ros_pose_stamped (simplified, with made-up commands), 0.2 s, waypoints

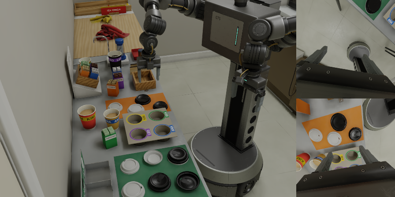R 572 -74 198, 1 -1 -100, -93 37 -2, 82. L 434 416 282, 0 0 -100, 0 -100 0, 110. Base. Camera 1247 1000 955, -43 -70 -57, -84 55 -3
right_pose: {position: {x: 0.5720, y: -0.0743, z: 0.1977}, orientation: {x: -0.562, y: 0.827, z: -0.009, w: 0.002}}
right_gripper: {position: 0.0820}
left_pose: {position: {x: 0.4341, y: 0.4162, z: 0.2819}, orientation: {x: 1.000, y: 0.000, z: 0.000, w: 0.000}}
left_gripper: {position: 0.1100}
base: {forward: 0.0000, left: 0.0000, turn_left: 0.000}

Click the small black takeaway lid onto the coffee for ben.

right_pose: {position: {x: 0.5402, y: -0.0649, z: 0.1426}, orientation: {x: -0.562, y: 0.827, z: -0.015, w: 0.008}}
left_pose: {position: {x: 0.4341, y: 0.4158, z: 0.2822}, orientation: {x: 1.000, y: 0.000, z: 0.001, w: 0.000}}
